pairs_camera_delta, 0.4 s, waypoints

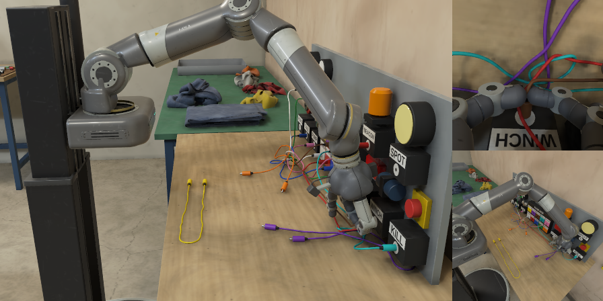R 318 181 1111, 26 87 41, -17 -37 91, 0, tips 0 -14 158, 30 94 176, 0 10 160, -30 94 177. Base. Camera 573, -1 -95 -32

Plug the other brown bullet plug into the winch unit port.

position x=+18 y=-6 z=+5 rotation rx=+0.1 ry=+0.0 rz=-0.2 thumb thumb_x=+0 thumb_y=+8 thumb_z=-5 index index_x=+0 index_y=+1 index_z=+0 middle middle_x=+0 middle_y=-14 middle_z=-8 ring ring_x=+0 ring_y=+0 ring_z=-1 | base forward=+0 left=+0 turn_left=+0.0
